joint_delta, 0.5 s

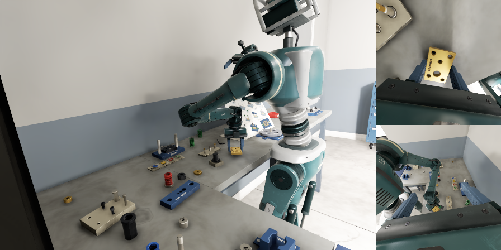R joints 56 36 -12 117 -65 91 -24, 359 -105 466, -5 90 -44, 99 11 11, 110. L joints 61 20 -99 115 -123 85 52, 283 19 32, 0 0 -100, -73 -69 0, 56. Torso joints 497. Base. Camera -344 925 461, 72 -65 -24, -69 -72 -8

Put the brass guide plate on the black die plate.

L572561626549626588615490 B500500500
